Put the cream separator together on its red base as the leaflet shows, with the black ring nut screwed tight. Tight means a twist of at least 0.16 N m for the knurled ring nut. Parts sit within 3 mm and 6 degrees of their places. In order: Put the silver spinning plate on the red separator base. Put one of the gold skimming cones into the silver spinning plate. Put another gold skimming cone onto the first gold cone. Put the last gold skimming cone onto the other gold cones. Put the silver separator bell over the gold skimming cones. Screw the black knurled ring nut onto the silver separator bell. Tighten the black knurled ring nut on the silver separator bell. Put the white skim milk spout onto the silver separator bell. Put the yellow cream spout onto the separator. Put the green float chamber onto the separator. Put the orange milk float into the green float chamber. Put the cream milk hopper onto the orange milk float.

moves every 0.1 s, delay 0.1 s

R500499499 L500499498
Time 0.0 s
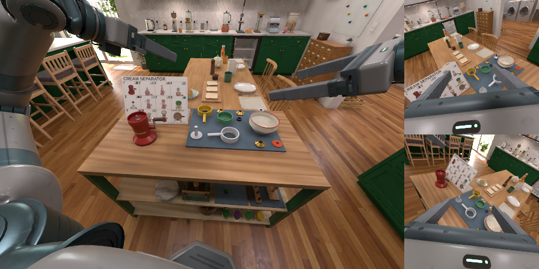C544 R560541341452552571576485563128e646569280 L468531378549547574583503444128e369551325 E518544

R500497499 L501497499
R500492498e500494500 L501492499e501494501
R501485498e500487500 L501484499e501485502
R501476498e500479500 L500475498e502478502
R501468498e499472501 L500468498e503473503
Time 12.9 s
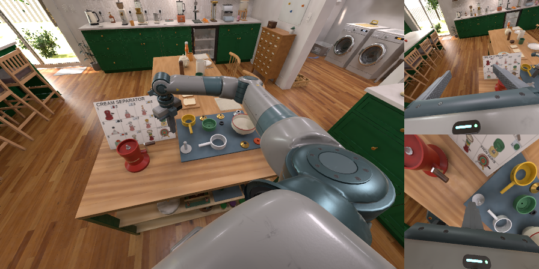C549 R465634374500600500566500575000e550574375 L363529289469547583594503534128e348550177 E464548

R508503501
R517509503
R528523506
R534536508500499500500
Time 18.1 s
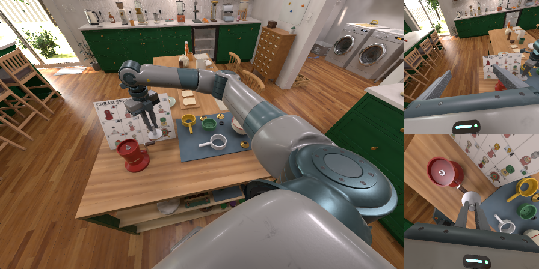C549 R438620366501600499564500577019e522566372 L363529289469547583594503534128e348549177 E464548

R433488480
R433493480
R437500481
R444506483
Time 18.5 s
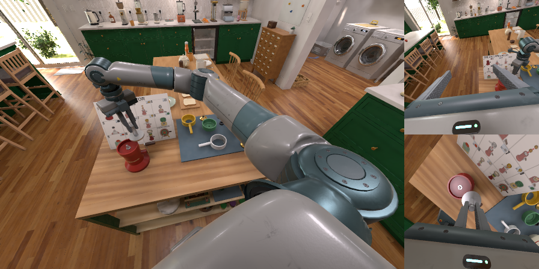C549 R417617360501600500563500577019e501563364 L363529289469547583594503534128e348549178 E464548

R459512488
R474515492
R487515496
R496512499
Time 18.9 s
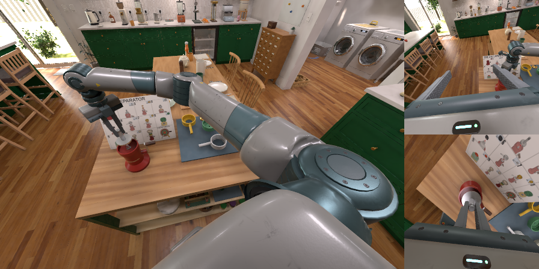C549 R407621357501600500563500578019e491564359 L363529289469547583594503534128e348549178 E464548

R500508500
R501506499
hold
R501502499
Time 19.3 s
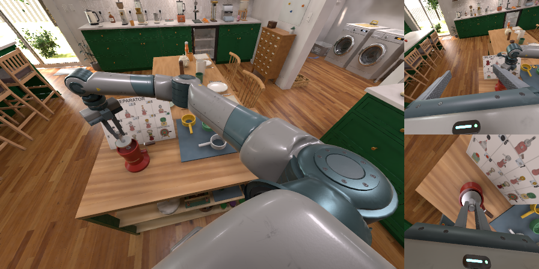C549 R406624357500600500563500577019e491565358 L363529289469547583594503534128e348549178 E464548

hold
hold
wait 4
R503498500
hold
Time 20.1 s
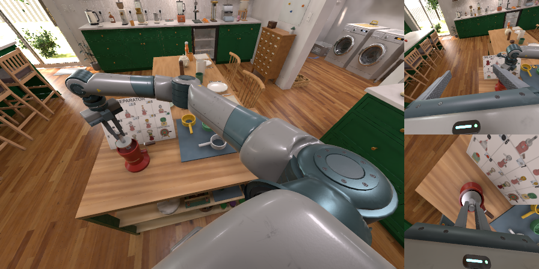C549 R406625357500600500563500577019e491566358 L363529289469547583594503534128e348549178 E464548

hold
hold
hold
R504501497
R507504496
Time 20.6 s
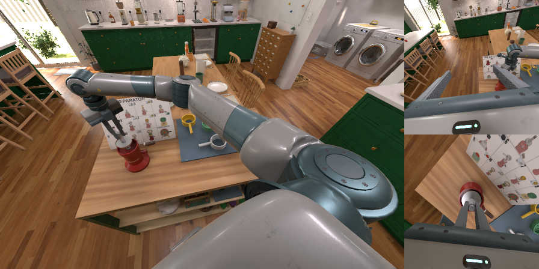C549 R406625357500600500563500577019e491566358 L363529289469547583594503534128e348549178 E464548

R508509496
R506511497
R503511498499499500500
R502508499
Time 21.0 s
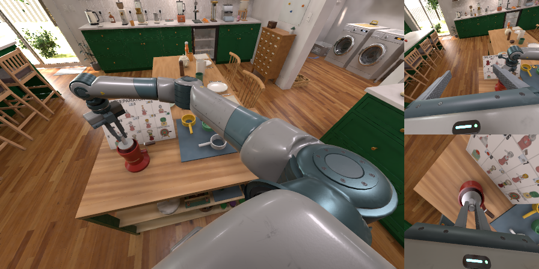C549 R408627356500600500563500577019e493567359 L363529289469547583594503534128e348549178 E464548

R501505499
R502502500500503500500
R502502500501519500500
R502502500500537500500
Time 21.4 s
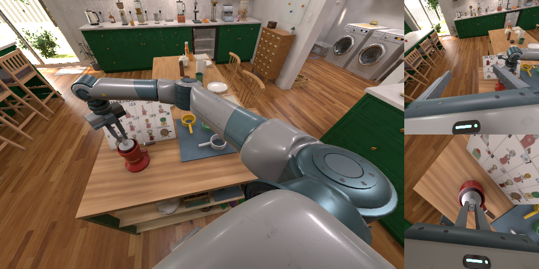C549 R407629356500600500566500575019e492568359 L363529289469547583594503534128e348550178 E464548

R502502500500552500500
R502502500500559500500
R502502500501562500500
R502502500501563500500
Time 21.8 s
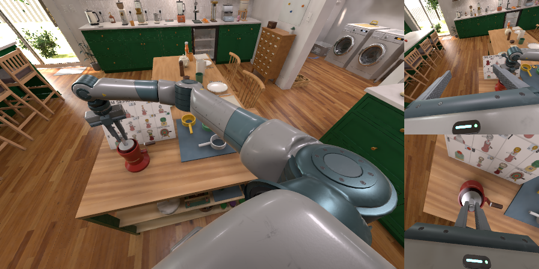C549 R407629356500600499596500528019e493570359 L363529289469547583594503534128e348550178 E464548

R502502500500564499500
R502501500500564499500
R502500499500563499500
R503499499500558500500
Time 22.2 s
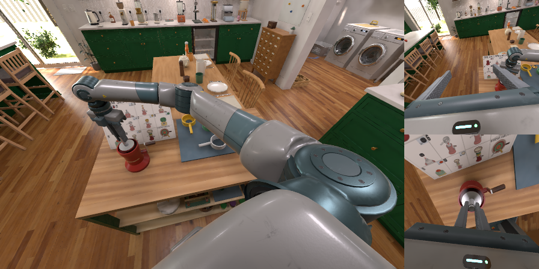C549 R408629356500600499595500470019e493572358 L363529289469547583594503534128e348549178 E464548

R503499499500535500500
R503499500500508500500
R503499500500494499500
R503499500500492499500
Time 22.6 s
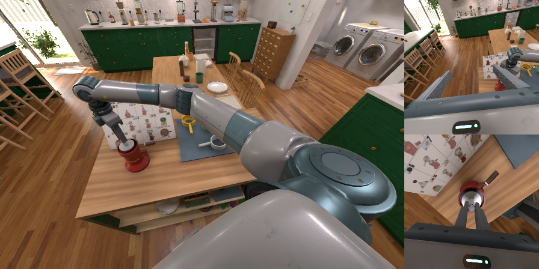C549 R408629356499600500580501441019e493573358 L363529289469547583594503534128e348549178 E464548

hold
hold
hold
hold
R503503499
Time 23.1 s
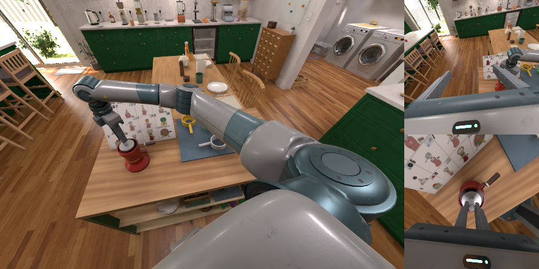C549 R408630356499600500582500443019e493573358 L363529289469547583594503534128e348549178 E464548

R503508499
R503511500
R503510500
R503507500
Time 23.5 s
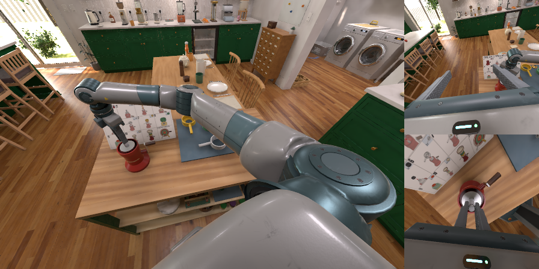C549 R408632356499600500583500443019e493575358 L363529289469547583594503534128e348549178 E464548

hold
hold
R503501500500499499519
hold
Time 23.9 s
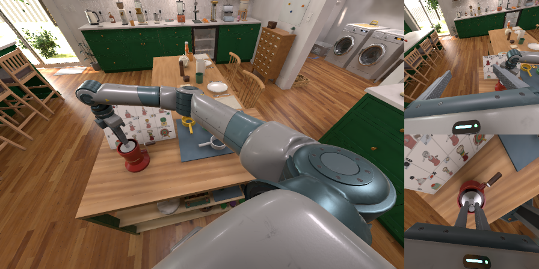C549 R408633356499600500583500443024e493575358 L363529289469547583594503534128e348549178 E464548

hold
R501499499
R501497499
R501489499
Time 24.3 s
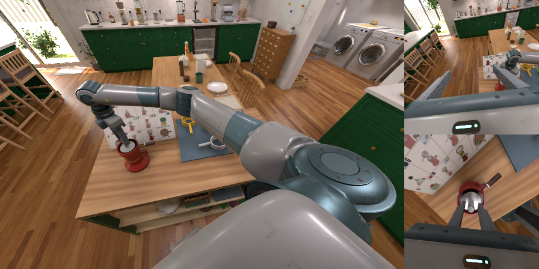C549 R408634356500600500583500444038e493575358 L363529289469547583594503534128e348549178 E464548

R502479500e497494499
R504469502e498488501
R508465505e502484504
R518469516501498500500e514475513
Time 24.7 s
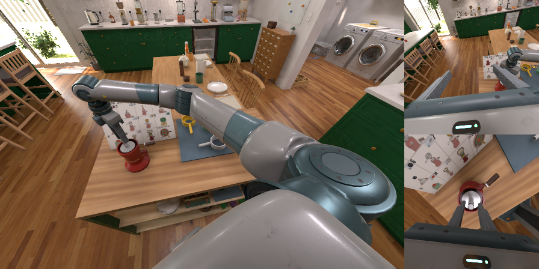C549 R408628356500600500583500444038e493574358 L363529289469547583594503534128e348549178 E464548

R530477527502496499500e526475519
R543487539503493498500
R551493547504490498536
R555498551504488497500
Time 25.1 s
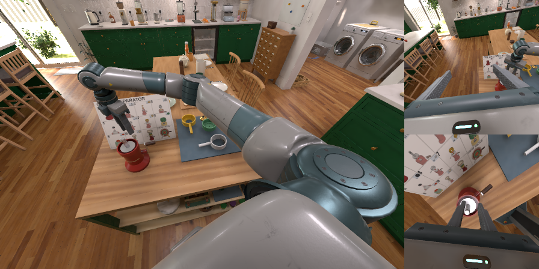C549 R419621366501600503586500449055e503566365 L363529289469547583594503534128e348549178 E464548

R557501553505487497500
R557504553506486497500
R557506553506486497500
R557508553506485497500
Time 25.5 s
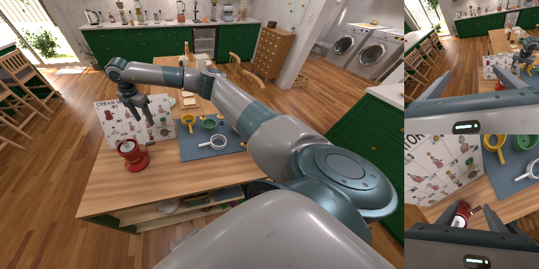C549 R433621380503600508592500461074e514565370 L363529289469547583594503534128e348549177 E464548

R557510554506485497500
R557511554507485498500
R556512554507486498500
R556513553507486499500
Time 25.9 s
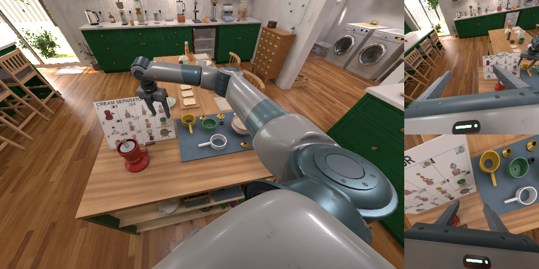C549 R452625399504599516597500478074e534565375 L363529289469547583594503534128e348550177 E464548

R555515552507486499500
R555517552507485499500
R554518552507485499500
R554520552507485500500
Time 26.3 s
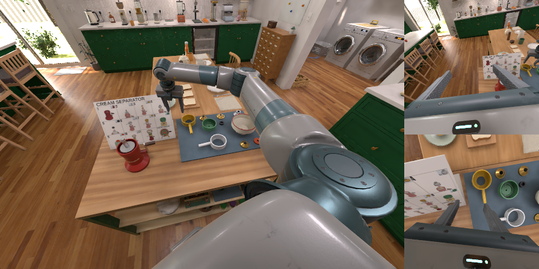C549 R467630413502597522600500491074e546566376 L363529289469547583594503534128e348550177 E464548

R553522552507486500500
R552524551507486501500
R551527550508486501500
R550530548508486501500
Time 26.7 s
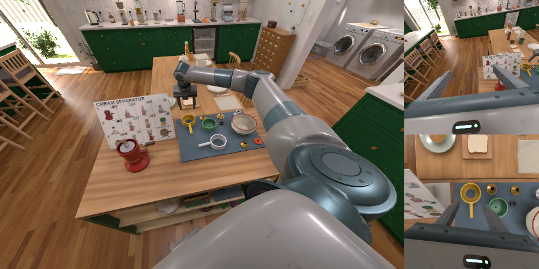C549 R484638431497595530600500508074e563569375 L363529289469547583594503534128e348550177 E464548

R549533547508486501500
R546538545507486501500
R543543542507486501500e520516493
R536547535506488501500e512517494
